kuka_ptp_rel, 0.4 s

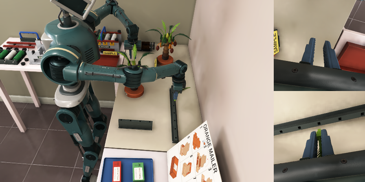R joints 84 2 -101 43 -86 78 -138, 592 -39 964, 1 0 -100, 1 100 0, 10. L joints 90 75 -102 134 79 -85 -29, 318 294 1012, 0 8 -100, -100 -1 0, 19. Torso joints 497. Base. Camera 429 -978 1823, -5 75 -66, 100 7 0

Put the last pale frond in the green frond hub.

R: PTP_REL {A1 9.84, A2 4.06, A3 0.94, A4 14.20, A5 4.28, A6 5.80, A7 9.21}
R: GRIP(0.0)
L: PTP_REL {A1 0.22, A2 -0.02, A3 -0.19, A4 -0.01, A5 0.07, A6 0.02, A7 0.01}
